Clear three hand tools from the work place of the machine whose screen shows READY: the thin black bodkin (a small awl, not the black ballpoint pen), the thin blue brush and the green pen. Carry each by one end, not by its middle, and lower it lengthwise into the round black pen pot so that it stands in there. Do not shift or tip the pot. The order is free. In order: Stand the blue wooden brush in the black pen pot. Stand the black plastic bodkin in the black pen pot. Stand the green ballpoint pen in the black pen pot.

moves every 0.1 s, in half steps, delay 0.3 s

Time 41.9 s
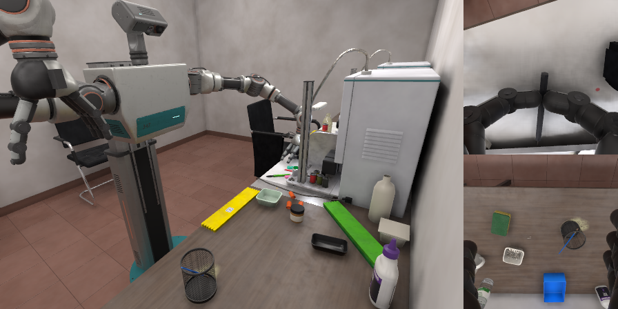C521 R418532356500600500551500586126t500425645i523574647m500574647r477574647e342512349 L581631554484599496581515556000t500511628i523409638m500493630r477408637e528532594

L481448486493492498500t500493496i500504502m500512493r500504502
L493468488496494500500i500504502m500512492r500504502
Lt500492495i500504502m500513491r500504502
L502498499i500503502m500514491r500504502
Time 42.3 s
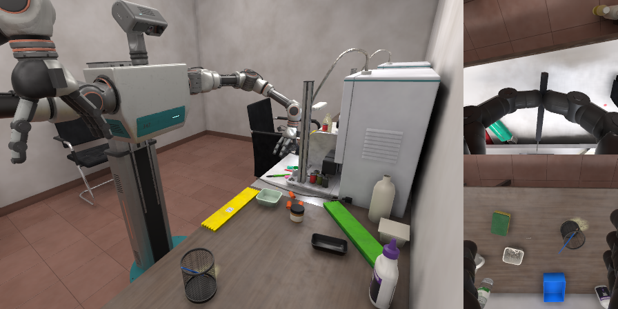C521 R418531357500600500551500586126t500425645i523574647m500574647r477574647e342512349 L573620555486599490578517560000t500511629i523414641m500494631r477414641e521525605

Lt500491495i500504502m500514490r500504502
hold
L492496490499498503500i500503501r500503502
L480486476499492509500
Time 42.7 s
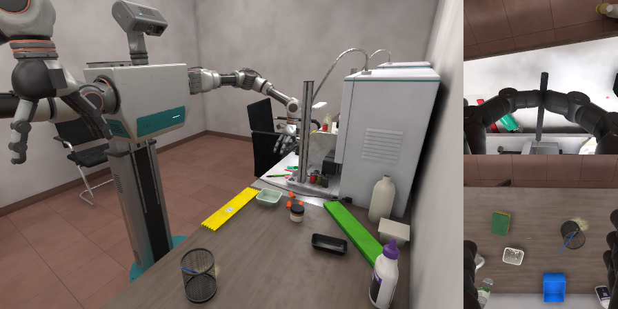C521 R418531357500600500551500586126t500425645i523574647m500574647r477574647e342512349 L573619554487599489578517561000t500511628i523418643m500494631r477419643e521525605

L464474454499486513500
L447464431499480520500
L434456414497474525500i500501501m500515490r500501500
L429452408498472527500
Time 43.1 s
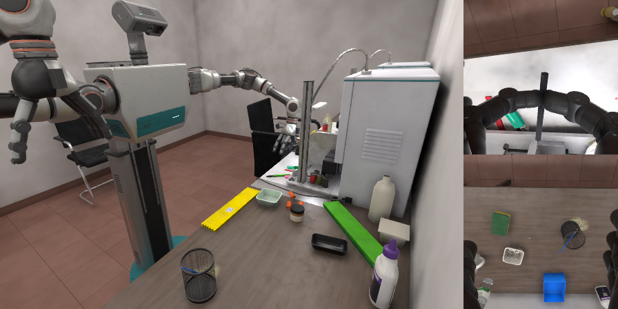C521 R418531357500600500551500586126t500425645i523574647m500574647r477574647e342512349 L568616549482598488573522565000t500511629i523421644m500494631r477421645e521524605

L426452407497472529500e516490481
L424452405497470529500e514488481
L425452403497470529500e519490477
L427454402497470529500e518498474
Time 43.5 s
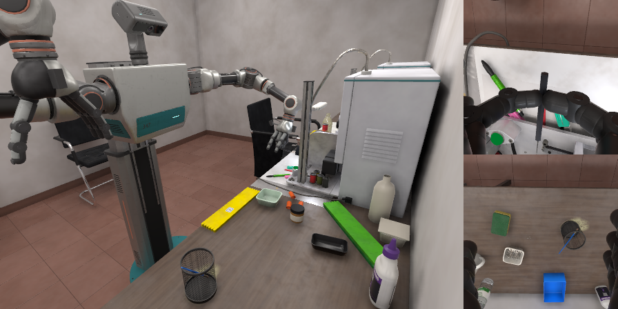C521 R418532357500600500551500586126t500425645i523574647m500574647r477574647e342512349 L553606529467593481553535577000t500511629i523422645m500494631r477422645e524523602

L432458398497472529500e522502468
L435464395496472527500e526504462
L437466390494470528500e527504459
L438468387494470528500
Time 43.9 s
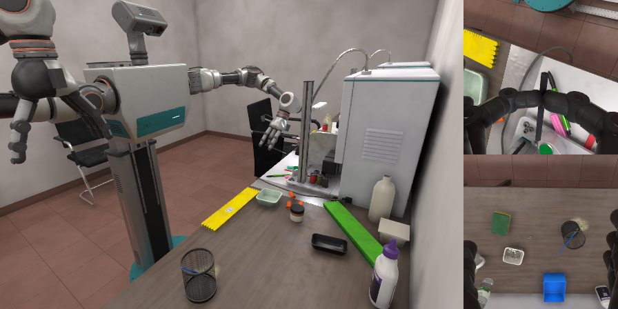C521 R418532357500600500551500586126t500425645i523574647m500574647r477574647e342512349 L536596508454584471527544586000t500511629i523422645m500494631r477422645e528522596

L442474385496470527500
L445478382496472527500
L448482381496472527500
L452484379495472526500
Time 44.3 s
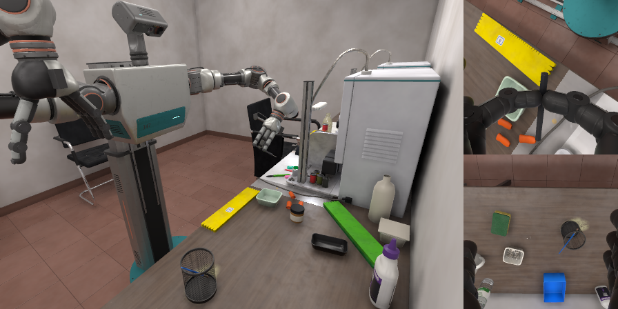C521 R418532357500600500551500586126t500425645i523574647m500574647r477574647e342512349 L524589487446575460502548588000t500511629i523422645m500494631r477422645e532522588

L454488378495472526500
L457490375495472526500
L459494374496472523500
L461496374496472523500
